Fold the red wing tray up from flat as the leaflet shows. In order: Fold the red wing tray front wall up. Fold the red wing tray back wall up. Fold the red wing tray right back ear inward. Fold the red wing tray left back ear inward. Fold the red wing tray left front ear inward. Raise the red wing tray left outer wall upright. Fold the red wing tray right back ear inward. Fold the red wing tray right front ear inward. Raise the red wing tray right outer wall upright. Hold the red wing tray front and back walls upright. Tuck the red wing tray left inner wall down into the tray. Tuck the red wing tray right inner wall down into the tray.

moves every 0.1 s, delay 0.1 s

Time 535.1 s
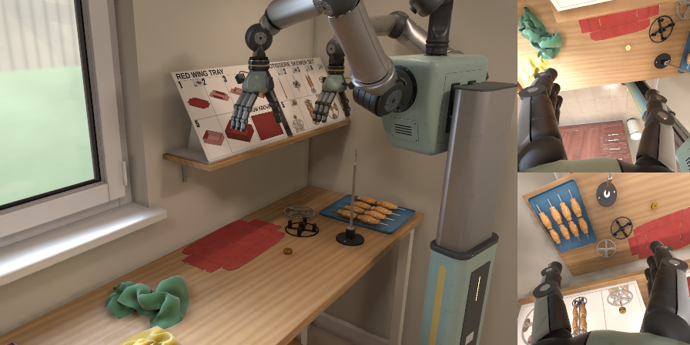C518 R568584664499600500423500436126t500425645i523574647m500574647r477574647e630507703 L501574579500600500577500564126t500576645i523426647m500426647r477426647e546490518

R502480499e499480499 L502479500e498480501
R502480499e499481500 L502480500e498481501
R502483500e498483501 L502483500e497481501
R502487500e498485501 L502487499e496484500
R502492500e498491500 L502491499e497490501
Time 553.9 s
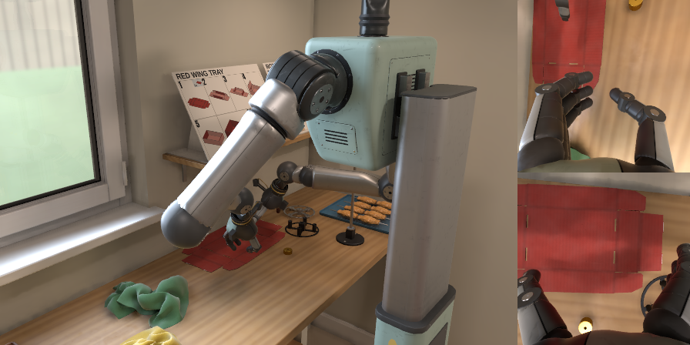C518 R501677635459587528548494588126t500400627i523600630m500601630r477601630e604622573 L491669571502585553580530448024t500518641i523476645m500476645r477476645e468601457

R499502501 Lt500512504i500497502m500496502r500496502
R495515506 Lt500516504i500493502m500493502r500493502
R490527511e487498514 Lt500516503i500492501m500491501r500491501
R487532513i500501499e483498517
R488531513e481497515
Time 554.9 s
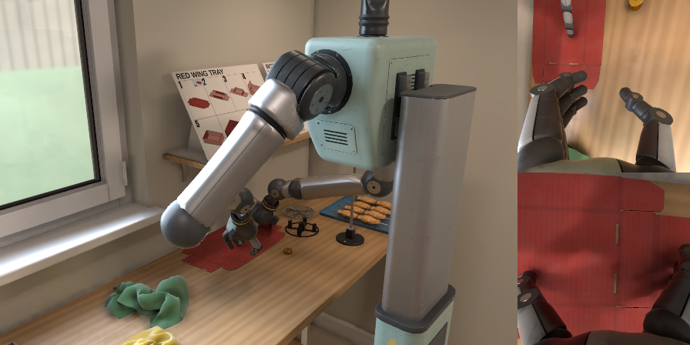C518 R494694643459587528548494588126t500398625i523601629m500602629r477602629e593621581 L491669571502585553580530448049t500534644i523468647m500467646r477467646e468601457

R501500500
R501501500
R501502500
R501503499
R501504499
hold
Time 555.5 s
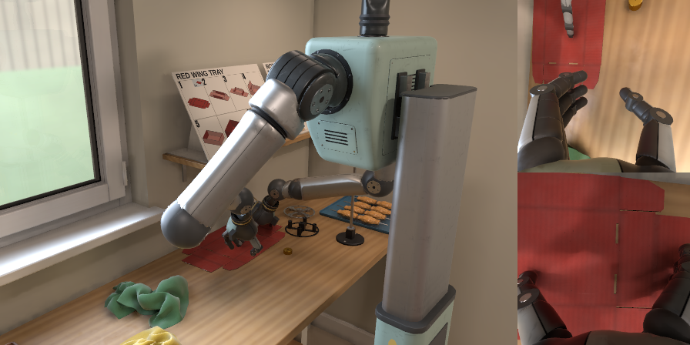C518 R494695643459587529548493588126t500397625i523601629m500602629r477603628e593621581 L491669571502585553580530448049t500534644i523468647m500467646r477467646e468601457

hold
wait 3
R501503499
R499503494
R497503488
R496503479
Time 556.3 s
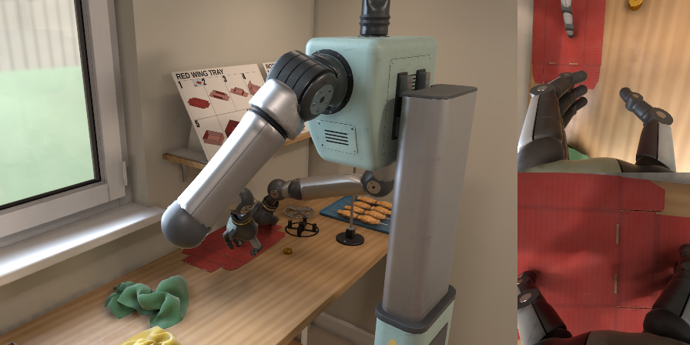C518 R494695642459587529548494588126t500397625i523601629m500602629r477603628e593621581 L491669571502585553580530448049t500534644i523468647m500467646r477467646e468601457

R496503473r500498502
R499503470500501500500t500500501
R503503470500502500500r500497502
R507502477500503500500
R510502485500504500500r500496503
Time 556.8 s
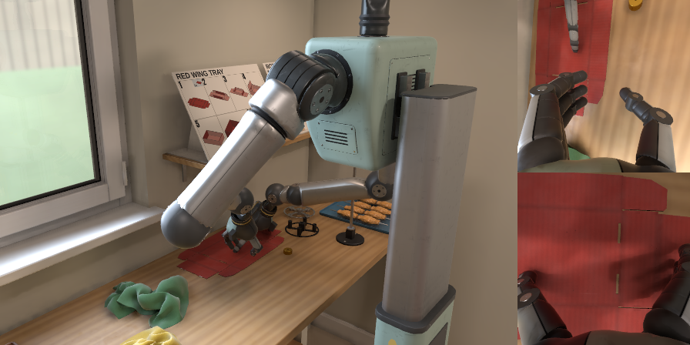C518 R492695630459587529549494587126t500397625i523601629m500602629r477604627e595622575 L491669571502585553580530448049t500534644i523468647m500467646r477467646e468601457

R508497492
R504491497 L501500501
R501485500t500501500 L502502504
R501483500r500501499e504500503 L503503507
R501489499r500502499 L503502505500500501500
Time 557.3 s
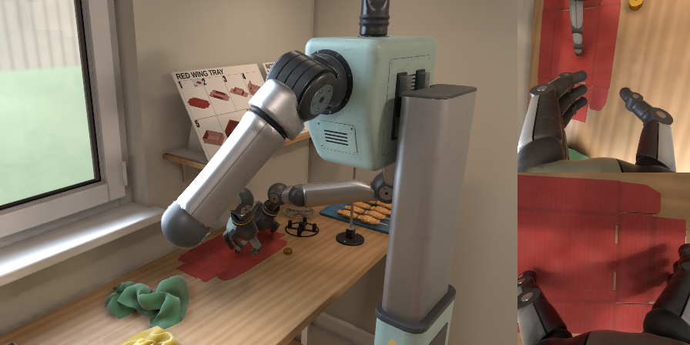C518 R495691627461587531552494585126t500397625i523601629m500602629r477600630e599623572 L491670571502585553580530448049t500534644i523468647m500467646r477467646e469601457

hold
L501499500
R500499500
hold
hold
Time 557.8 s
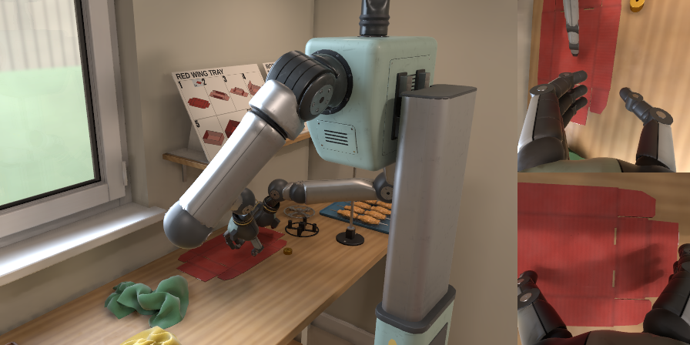C518 R495689626461587530552494585126t500398625i523601629m500602629r477603629e600623573 L491670573502585553580531448049t500534644i523468646m500467646r477467646e469602459

R499498505t500503504i500496503m500496503r500496503 L501512509
R497496509501499500500t500507506i500492505m500492505r500492505 L501525519
R496496511501498499500t500510509i500489507m500489507r500488507 L501529523e508510524
R496496512501498499500t500512510i500488508m500488508r500489507 L500528522e508508524
R496496512501498500500t500512509i500489507m500488507r500490506 L500523517500499501500e508507519
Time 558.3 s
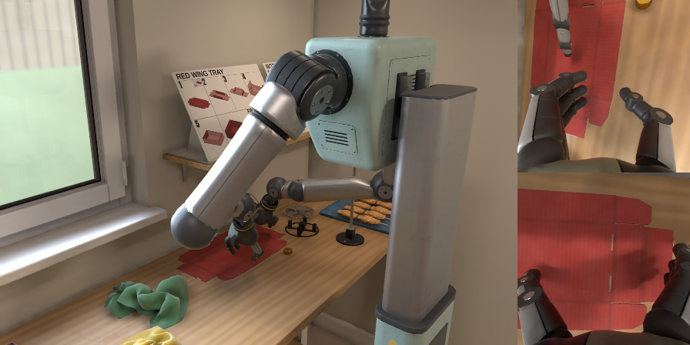C518 R493688630461587531551493586126t500402630i523594634m500595633r477595634e598622575 L491679580502585553580530448049t500534644i523467646m500467646r477467646e472605465

R496497510500498500500t500513509i500490507m500490507r500490507 L501516511e506505514
R498504505500499500500t500513508i500490506m500490506r500489507 L501507505
R500510501t500512507i500489506m500490506r500488507 L501501501501500500500
R501508499t500509505i500494503m500495503r500494503
Rt500502502i500496503m500496503r500495503
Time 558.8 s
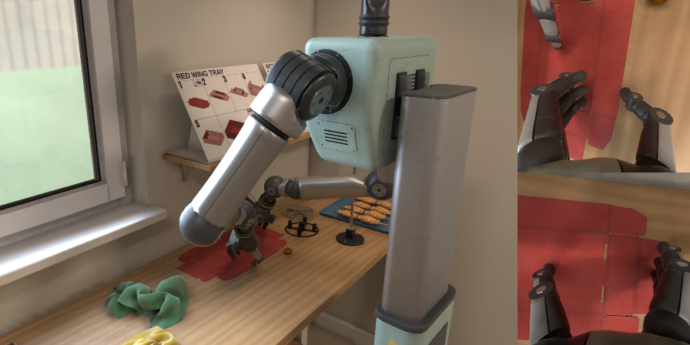C518 R491689634460587530549492587126t500419641i523579643m500580643r477580643e595622577 L491686586501585553580531449049t500534644i523467646m500467646r477467646e474607472

Rt500501501i500497502m500496502r500497502
Rt500501501
hold
R500501499t500501500m500501500
R500504499501499499500t500501501m500500501
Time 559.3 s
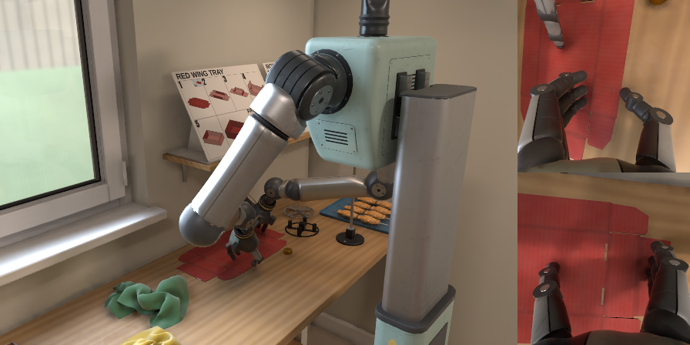C518 R491690634460587530549492587126t500422644i523574646m500574646r477575646e595622577 L491686585501585553580531449049t500534644i523467646m500467646r477467646e474607471

R501506499501498499500t500502501
R502508498501498499500i500499500r500498500
R502511497501498498500t500507503i500497501m500496501r500497501 L500500500
R502513497502498498500t500506502m500497500
R503516496502498497500t500505502i500499500m500498500
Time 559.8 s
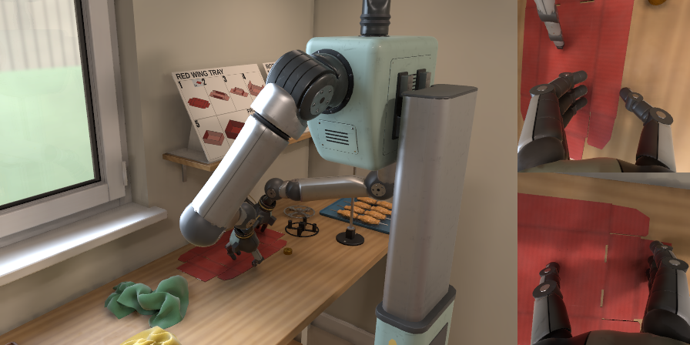C518 R491691634459586530547492588126t500422644i523573647m500574647r477575646e594621577 L492686585501585553580531449049t500534644i523467647m500467646r477467646e474607472

R504519496502498497500m500501500
Rt500504502i500501500r500497502
Rm500501500
Rt500503501
R504520497t500502501r500497501
hold
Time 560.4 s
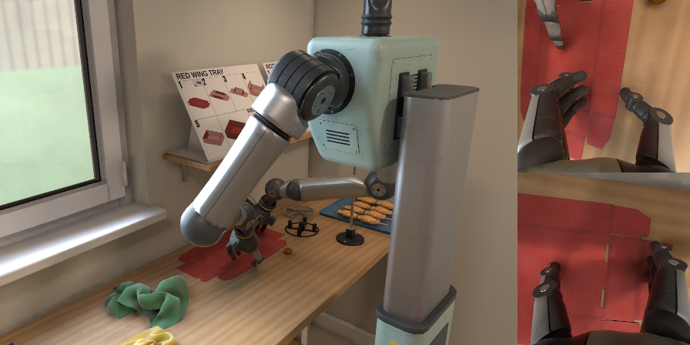C518 R491691634458586529547493588126t500423644i523573647m500573647r477577646e594622577 L492686585501585553580531449049t500534644i523467647m500467646r477467646e474607472

Ri500501500
R504521496 L499501501
R505522496 L499502501
R505523496 L500503501
Ri500499500 L500504501
L500504501
Rt500503501 L499504501
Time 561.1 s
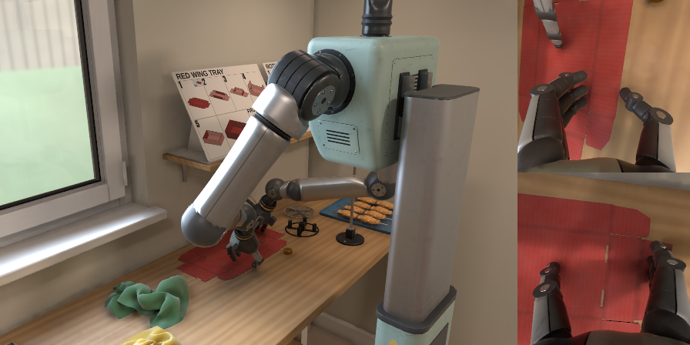C518 R491691634458586530547493588126t500423644i523574647m500573647r477577645e594622577 L492688585501585553580531449049t500534644i523467647m500467646r477467646e475608472

L499501501
Lt500502501
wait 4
Rt500504502r500496502 L497502504t500502501
Ri500499500r500495502 L494502506
Rt500505502m500499500 L491502507
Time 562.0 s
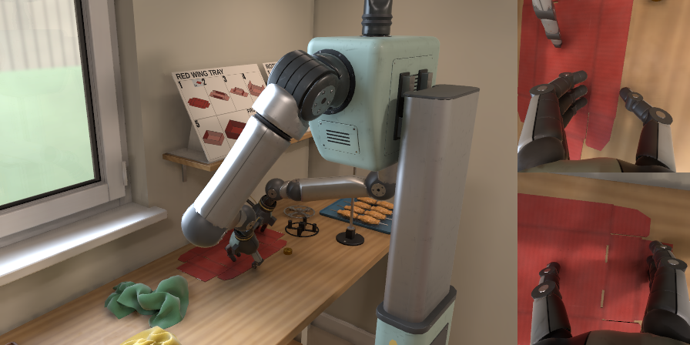C518 R491691634458586529547493588126t500423644i523573647m500573647r477577645e594622577 L491688585502585553580531449049t500534645i523467647m500467646r477467646e475608472

R505524496t500504502 L490503508
L491503508t500501500
Ri500501500m500501500r500496502 L492503506
hold
Rt500503501 Lt500496500
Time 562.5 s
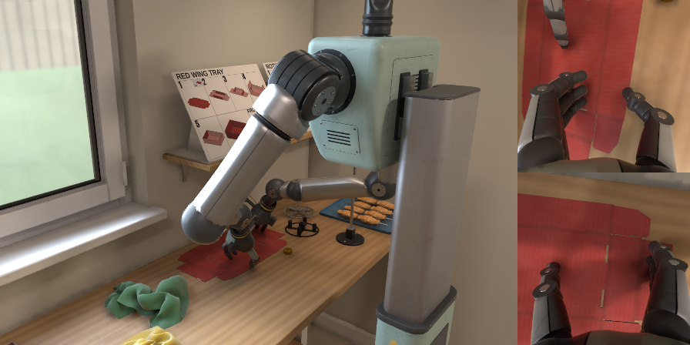C518 R491691634457585530547493588126t500423644i523572647m500572647r477577645e594622577 L489687588503585553580530448054t500539645i523467647m500467646r477467646e474607475

Lt500495500
Lt500494500
R505525496 Lt500493499
L496503504t500492499
L497503505500499501500t500491499
Rt500502501 L497501506t500490499
L497500506
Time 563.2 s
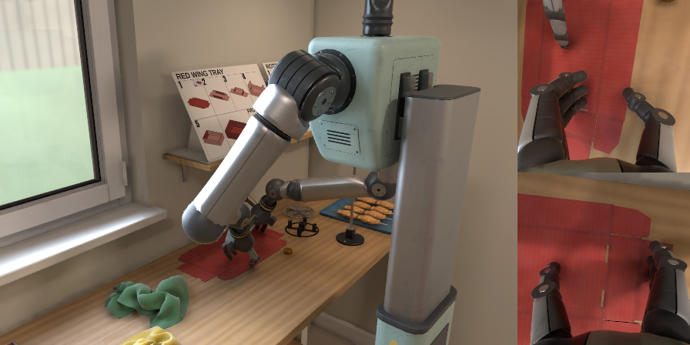C518 R491691634457585530547493588126t500423644i523573647m500573647r477577645e594622577 L489688588503585552580529448053t500538645i523467647m500467646r477467646e474607475

Ri500501500r500496502 L497497505t500489499
L496494505
L495492506t500488499
L494489507t500488499
L493488507t500487499
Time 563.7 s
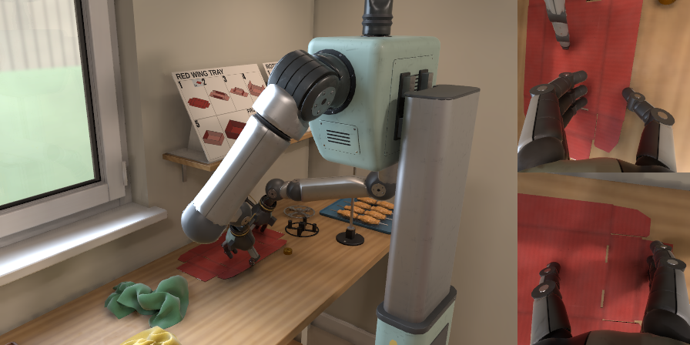C518 R491691634457586530547493588126t500423644i523574647m500573647r477577645e594622577 L489686588502585552580529448053t500538645i523467646m500467646r477467646e474607475

Ri500499500 L492487508
L491488509t500486498
L489489510t500486498
L488490511t500486498
L489492510
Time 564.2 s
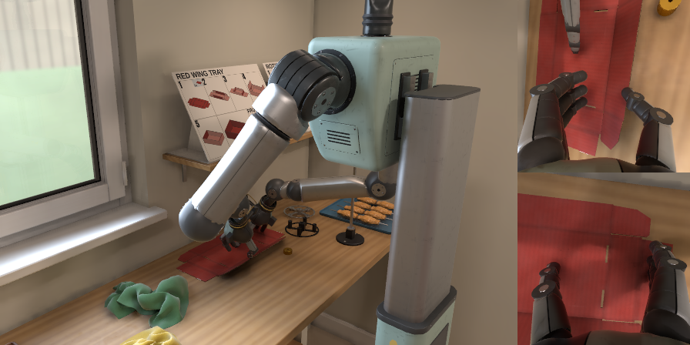C518 R491691634457585530547493588126t500423644i523573647m500573647r477577645e594622577 L487680589503585552580529448052t500537646i523467647m500467646r477467646e472606475

L501499502t500486497e498499497
L513507493
Rt500503502 L517516489t500499500
L514519490t500508501
L507514495t500510502
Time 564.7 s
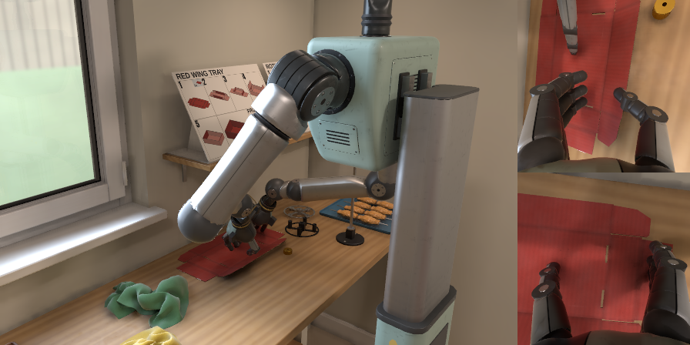C518 R491691634458586529547493588126t500423644i523573647m500573647r477577645e594622577 L490680587502585553580530449039t500524643i523467646m500467646r477467646e473607473

Rt500503501 Lt500508501
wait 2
Rt500502501
hold
L498501502
L497502503
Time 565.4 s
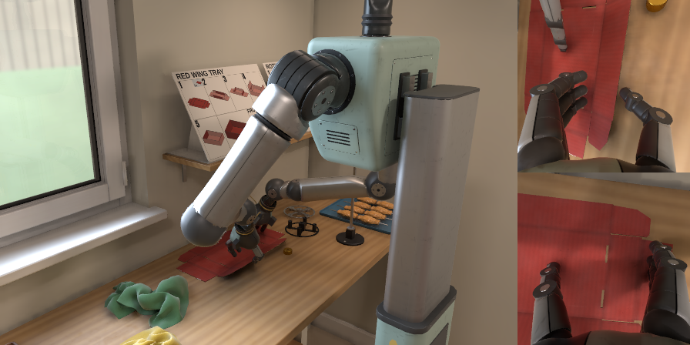C518 R491691634458586529547493588126t500423644i523573647m500573647r477577645e594622577 L492684586501585553580530449049t500534645i523467646m500467646r477467646e474608472

Rm500501499
hold
hold
L499508501
L499514501
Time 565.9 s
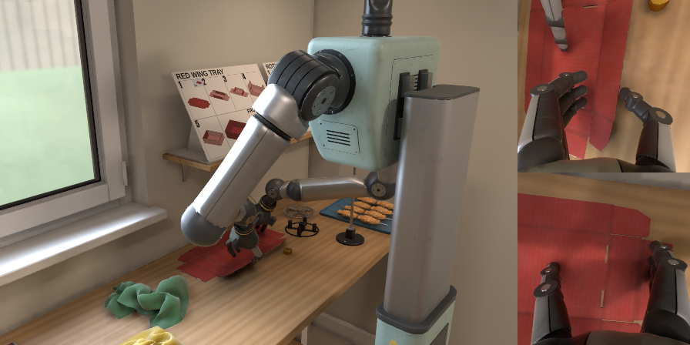C518 R491691634458586529547493588126t500423644i523573647m500574646r477577645e594622577 L491684586501585553580530449049t500534645i523467646m500467646r477467646e474607472

L498512502
L496505505
L492502507
L488500509t500501500
L488496508
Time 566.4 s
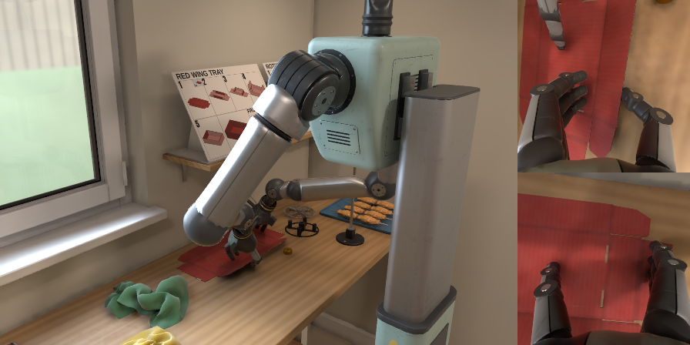C518 R491691634457586530547493588126t500423645i523573647m500574646r477577645e594622577 L490688588502585553580530449050t500534645i523467646m500467646r477467646e475608474

L491490507
L491486508e493494504
L490486509t500498500e492494506
L493491507
L497497503t500497500
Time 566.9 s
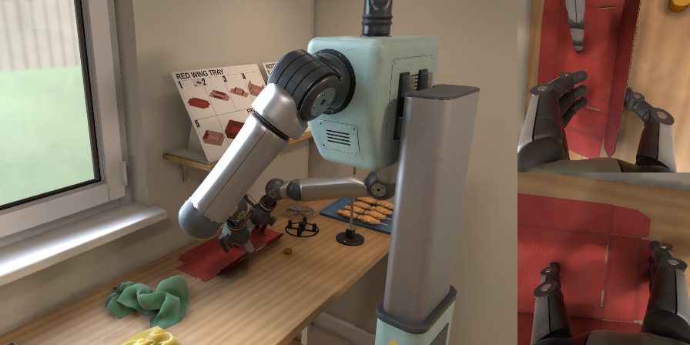C518 R491691634458586529547493588126t500423644i523573647m500574646r477577645e594621577 L485682591501585553580531449052t500537645i523467646m500467646r477467646e472606477

Lt500496500
hold
L498499503t500495499
L492496507t500494499
L485493512
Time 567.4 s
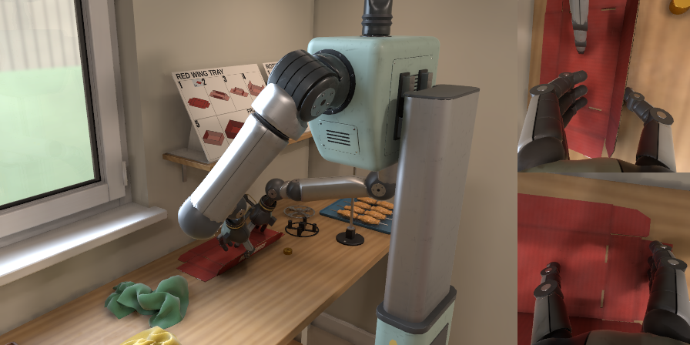C518 R491691634458586530547493588126t500423644i523573647m500574646r477577645e594622577 L484681591501585553580530449052t500537645i523467647m500467646r477467646e472606477

L481495515
L481499515t500494499
L483503513t500494499
L483505512t500493499
L487507510
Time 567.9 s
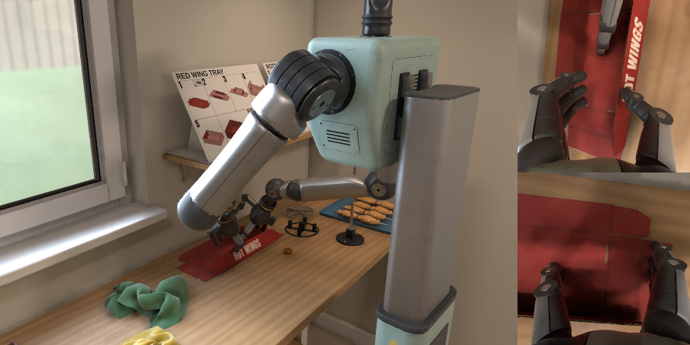C518 R491691634458586530547493588126t500423644i523573647m500574646r477577645e594622577 L476680598502585553580530449050t500535645i523467646m500467646r477467646e470604483

L490507507
L494506504
L496503502
L503490498501498500500
L508479496501496498500e496499486
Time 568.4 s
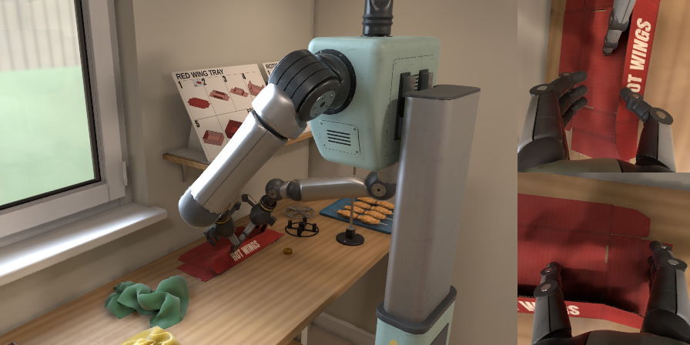C518 R491691634457586530547493588126t500423644i523573647m500574646r477577645e594622577 L473681600502585553581530449049t500534645i523467646m500467646r477467646e470604487

L503486504502493494500e499500495
L490500516504490491500t500499500e504502506
L484510522505488490500t500503500
L481512523505488490500t500504500
L476512526504489491500
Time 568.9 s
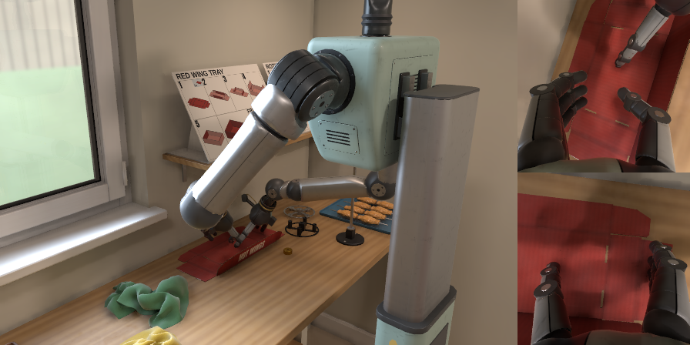C518 R491691634458586529547493588126t500423644i523573647m500574646r477577645e594622577 L471678605504581559591521465046t500531644i523467646m500467646r477467646e471604487

L469511529503491493500
L464511530502494496500
L463511528
L473513519
L485515510
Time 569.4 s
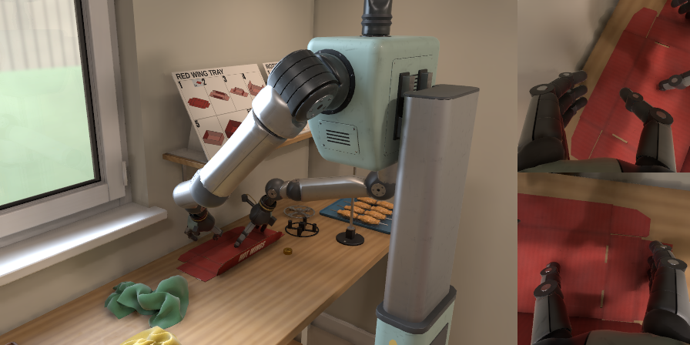C518 R491691634458586529547493588126t500422644i523573647m500574646r477577645e594622577 L454683620505578563596513476049t500533644i523467646m500467646r477467646e474600506

L494512503
L497504501
hold
hold
hold
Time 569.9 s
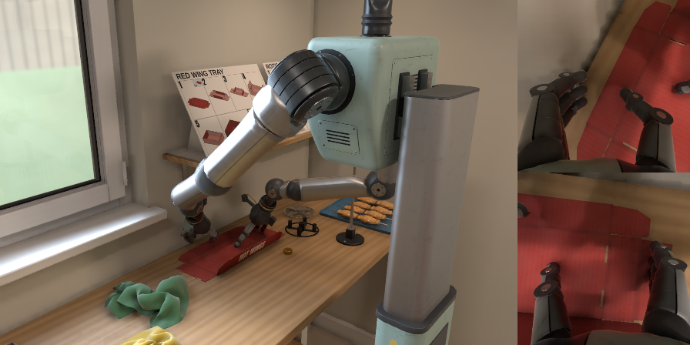C518 R491691634458586529547493588126t500422644i523573647m500574646r477577645e594622577 L452687621505578563596513476049t500534644i523467646m500467646r477467646e476596515

hold
hold
L499502500
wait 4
L500503501
L500504501
L499504501
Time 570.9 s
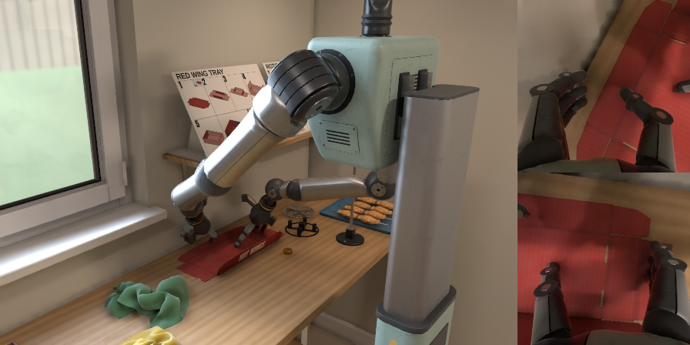C518 R491691634458586529547493588126t500422644i523573647m500574646r477577645e594622577 L452688621505578562596513476049t500534644i523467646m500467646r477467646e476596515

L499504501
L499505501
L500504501
L500501501t500501501
Lr500500501
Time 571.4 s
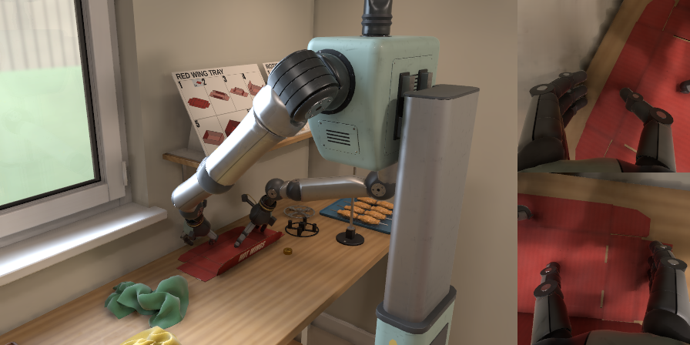C518 R491691634458586530547493588126t500422644i523573647m500574646r477577645e594622577 L452689621505578563596513476049t500534644i523467646m500467646r477467646e477595517

hold
hold
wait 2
L503502498
L506503496
L507503495r500501500
